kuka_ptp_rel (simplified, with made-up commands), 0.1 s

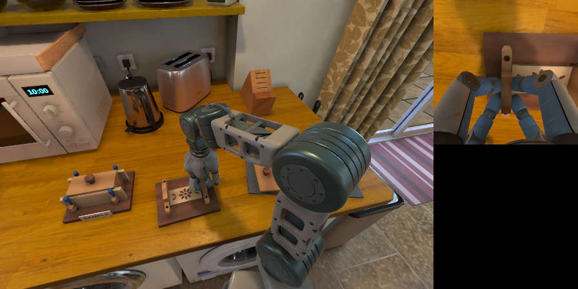R joints -32 -32 0 114 0 65 -20, 339 367 77, 0 1 -100, 11 99 1, 18, tips 0 -17 156, 20 0 157, 0 20 157, -18 0 156. Torso joints 595. Base. Head 21 45. Camera 14 191 624, 66 25 -71, 36 -93 0

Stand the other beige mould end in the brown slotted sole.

PTP_REL {A1 -0.02, A2 -0.03, A3 -0.39, A4 -0.28, A5 0.03, A6 0.63, A7 0.02}
GRIP(3.2)
